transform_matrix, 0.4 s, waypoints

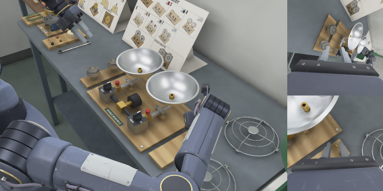R 590 -218 33, 29 48 -83, 86 -51 1, 26. L 466 308 168, 35 -56 -75, 35 -66 66, 35. Base. Camera 39 -691 765, 44 62 -65, 81 -58 -1
right matrix: 0.423 0.858 0.290 0.590 0.714 -0.513 0.476 -0.218 0.558 0.006 -0.830 0.033; gripper: 0.026
left matrix: 0.867 0.355 0.349 0.466 0.497 -0.660 -0.564 0.308 0.030 0.662 -0.749 0.168; gripper: 0.035
base: 0.000 0.000 0.000

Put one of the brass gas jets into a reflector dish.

right matrix: 0.424 0.858 0.290 0.590 0.714 -0.513 0.476 -0.219 0.557 0.005 -0.830 0.019; gripper: 0.000
